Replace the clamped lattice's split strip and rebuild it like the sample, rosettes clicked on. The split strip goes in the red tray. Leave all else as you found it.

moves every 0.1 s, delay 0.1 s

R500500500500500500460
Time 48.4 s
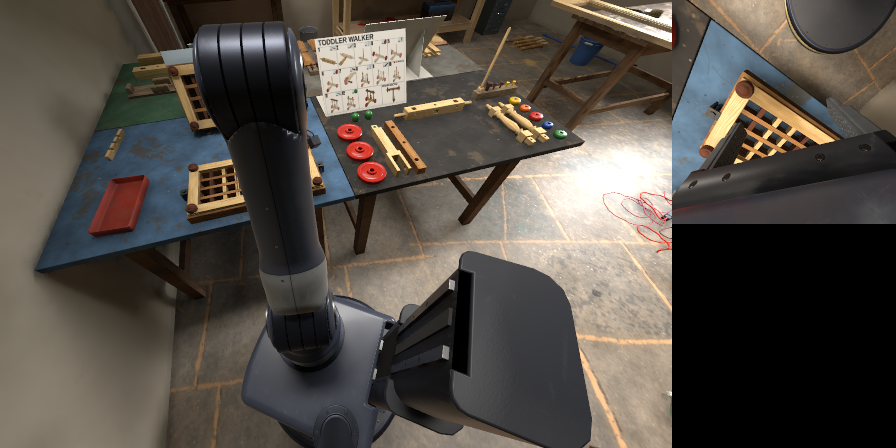C556 R471633388500600500465500406110e480533314 E430556

R499500501500496500460
R498501504500490500460
R496503507500482500460
R494505510500475500461
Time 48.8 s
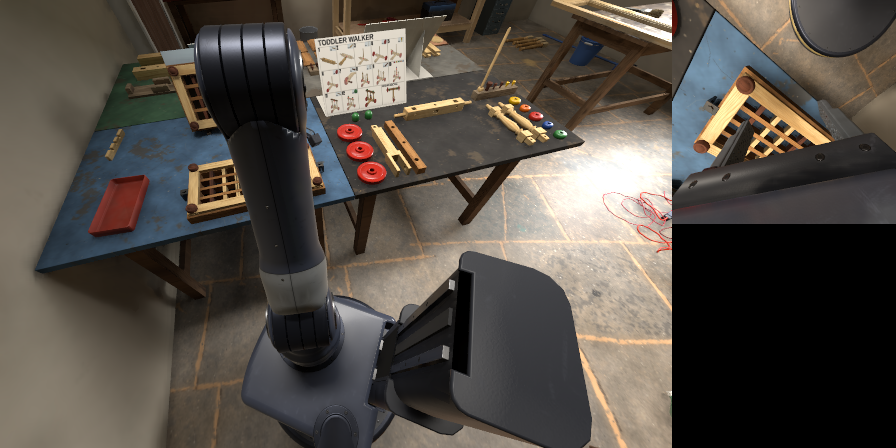C556 R470633389500600500476500403084e480534315 E430556

R494505511500471500500
R494505512500470500500
R493505512500470500500
R493506512500469500500
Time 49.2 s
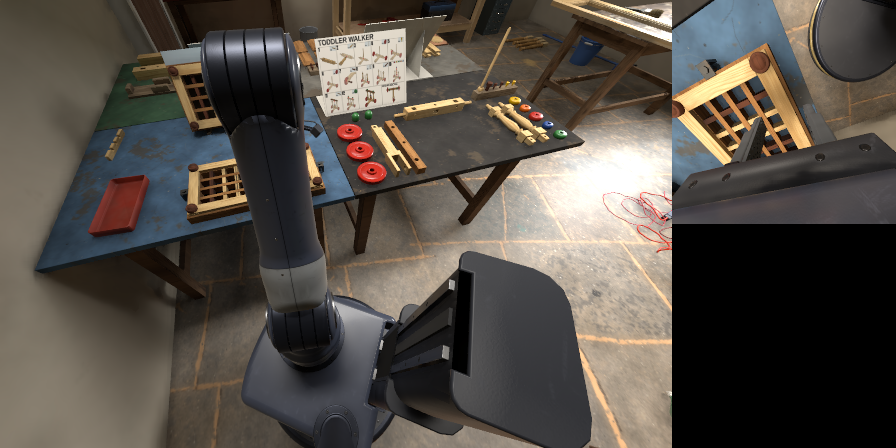C556 R467635394500600500519500402049e479536320 E430556

R493505513500469500500
R493505513500469500500
R493505512500469501500
R494505512501470501500
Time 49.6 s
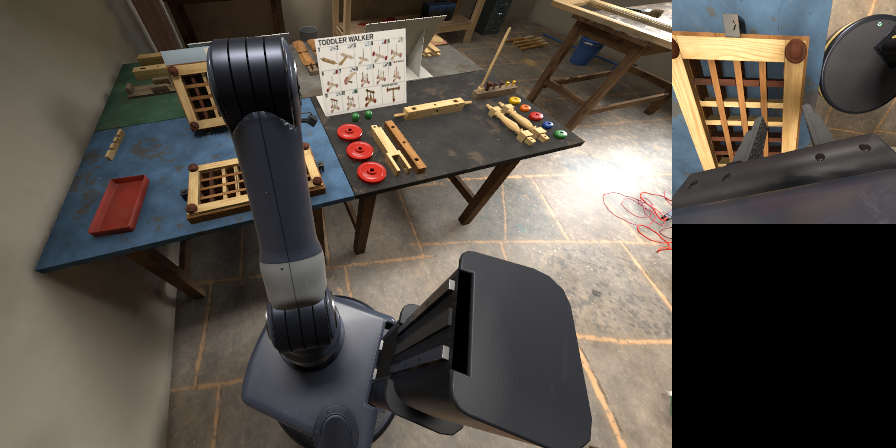C556 R464638400500600500562500422049e477540326 E430556

R494505512501470500500
R494505511500472500500
R495504508500478500500
R496502506500484500500
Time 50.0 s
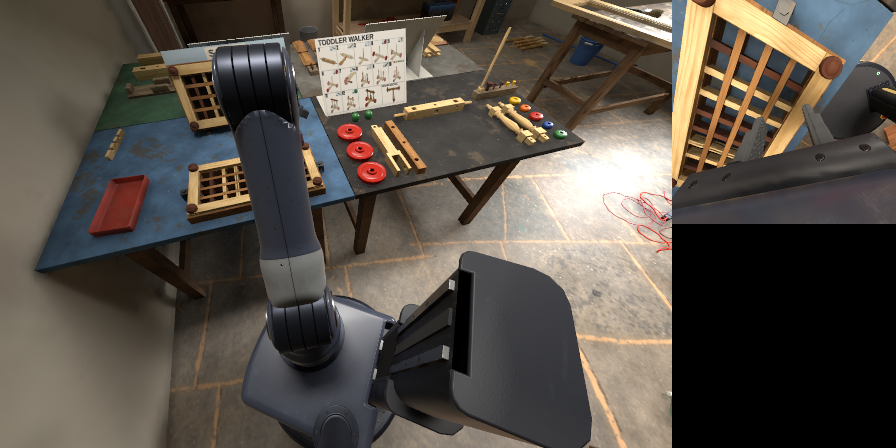C556 R462640405500600500589500455049e475543331 E430556

R498501503500491500500
hold
R500499500501499500500
hold
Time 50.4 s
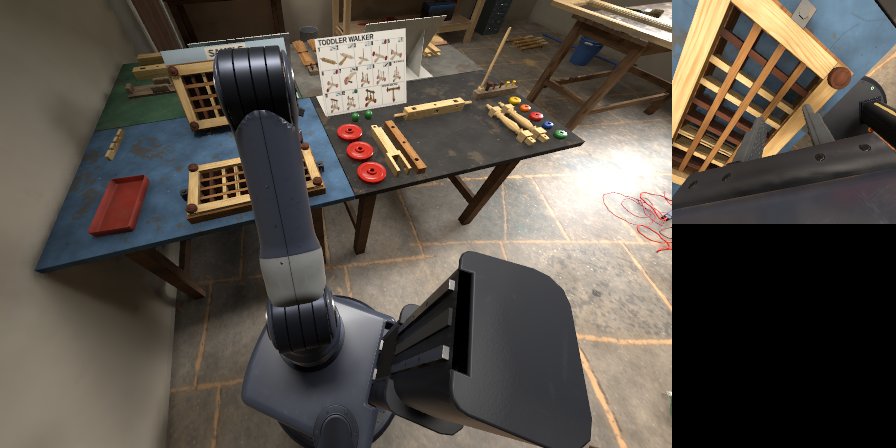C556 R461641407500600500594500466049e475544332 E430556

hold
R500500499 B502501497
B506504490
B513509480
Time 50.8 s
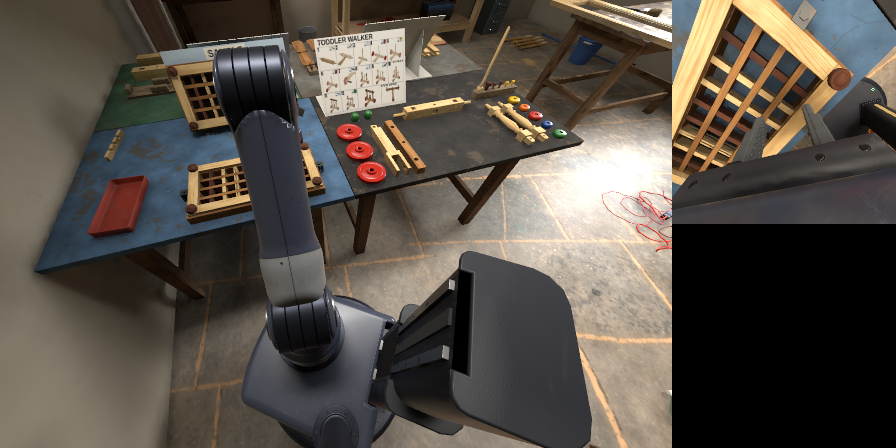C556 R461641407500600500594500466049e474544332 E430556

B520514470
B526517462
B531520453
B537523444
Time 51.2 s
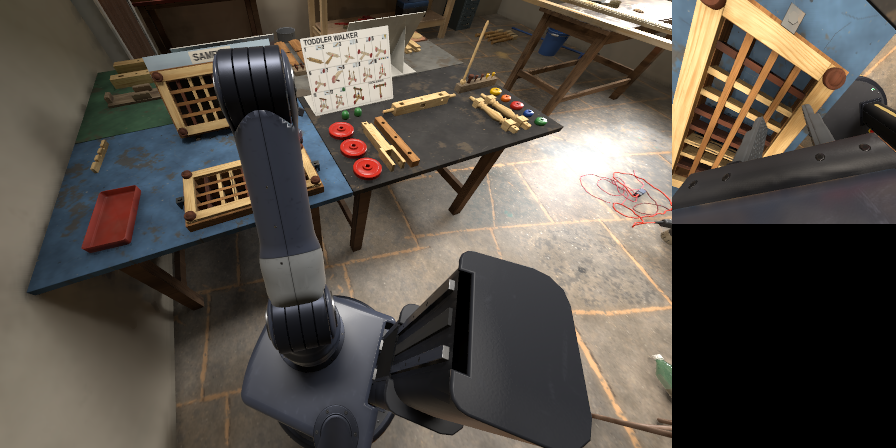C556 R461641407500600500594500466049e475544332 E430556

B542526437
B546528432
B549530428
B552531424
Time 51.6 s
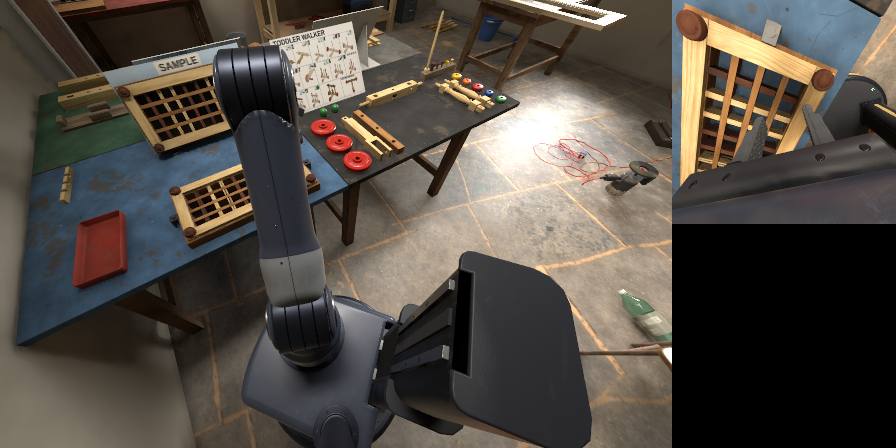C556 R461641407500600500594500466049e476544333 E430556

B554532420
B553532421
B554532420
B552531423
